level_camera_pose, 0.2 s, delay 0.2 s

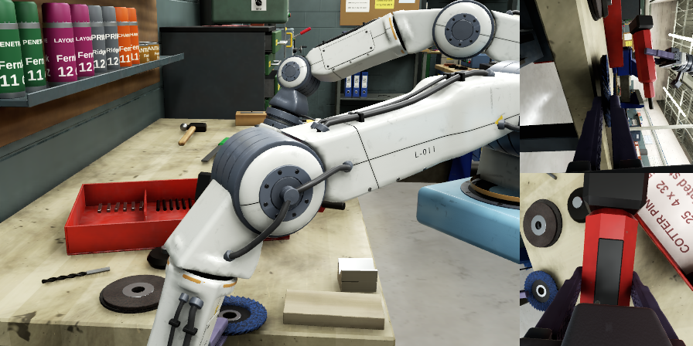R -14 325 989, -36 91 -20, 50 37 79, 55. L -57 428 697, 24 7 97, 3 -100 6, 9. Camera 444, 0 27 96, 100 0 0
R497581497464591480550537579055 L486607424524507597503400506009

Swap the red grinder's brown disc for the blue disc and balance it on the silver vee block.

R497580497464591480550537579045 L493592427533511594525403502000
